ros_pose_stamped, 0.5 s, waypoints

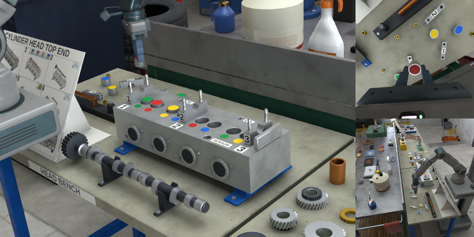R 587 50 147, 1 1 -100, 47 88 1, 32. Base. Camera -470 -1262 712, 61 67 -43, 71 -70 -9
pose: {position: {x: 0.5874, y: 0.0504, z: 0.1465}, orientation: {x: 0.242, y: 0.970, z: 0.006, w: 0.004}}
gripper: {position: 0.0324}
base: {forward: 0.0000, left: 0.0000, turn_left: 0.000}

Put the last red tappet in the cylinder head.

pose: {position: {x: 0.5125, y: -0.1329, z: 0.2077}, orientation: {x: 0.450, y: 0.893, z: 0.002, w: 0.001}}
gripper: {position: 0.0265}
